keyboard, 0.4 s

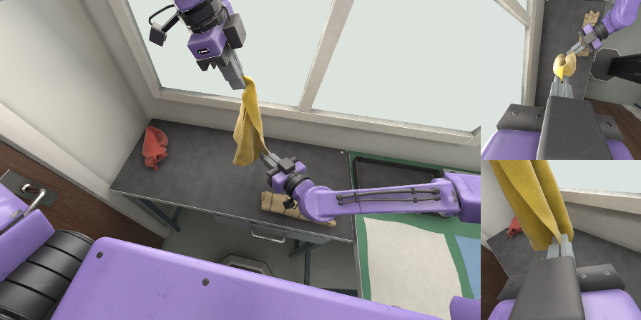R 75 502 329, -51 26 82, 85 0 53, 6. L -5 257 349, 36 93 8, -22 17 -96, 2. Base. Head 12 58. Camera 1478, 0 85 53, 100 0 0

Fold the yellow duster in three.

R> s1 x1 L> x2
